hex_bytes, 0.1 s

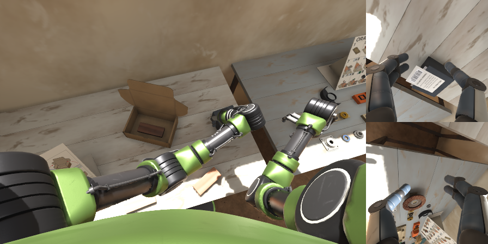R 505 760 347, 1 90 43, -54 -35 77, 68, tips 0 -43 145, 12 42 147, -12 42 147. L 181 771 334, 0 100 0, -76 0 65, 73, tips 0 46 145, 12 -45 146, -12 -45 146. Base. Camera 902, 0 90 44, 100 0 0

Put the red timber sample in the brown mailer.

7F980380B80080080073F8008008008008008008008008007F58048068008008006AE8008008008008008008008008007BD8267F5
